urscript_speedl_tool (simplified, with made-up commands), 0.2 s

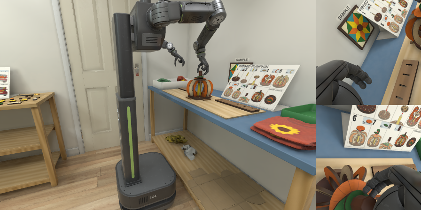R 335 81 1170, -34 93 16, 83 37 -41, 36, tips 13 15 104, 20 64 105, 5 64 105, -9 34 51, -18 33 47. L 209 28 1499, 0 100 0, -97 0 23, 58, tips 13 -4 105, 20 -74 105, 5 -75 105, -9 -34 55, -18 -33 50. Base. Camera 1088, 0 28 96, 100 1 0

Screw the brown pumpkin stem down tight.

right: speedl(in_tool([0.003, 0.004, -0.001, -0.03, -0.80, -1.91]), a=5)
right: rq_move(140)
right: set_thumb([0.000, 0.000, 0.000])
right: set_index([0.000, 0.000, 0.000])
right: set_middle([0.000, 0.000, 0.000])
right: set_ring([0.000, 0.000, 0.013])
right: set_little([0.006, -0.007, 0.011])
left: speedl(in_tool([0.000, 0.000, 0.000, 0.00, 0.00, 0.00]), a=5)
left: rq_move(72)
left: set_thumb([0.000, 0.000, 0.000])
left: set_index([0.000, 0.000, 0.000])
left: set_middle([0.000, 0.000, 0.000])
left: set_ring([0.000, 0.000, 0.000])
left: set_little([0.000, 0.000, 0.000])
set_base([0.000, 0.000, 0.00])
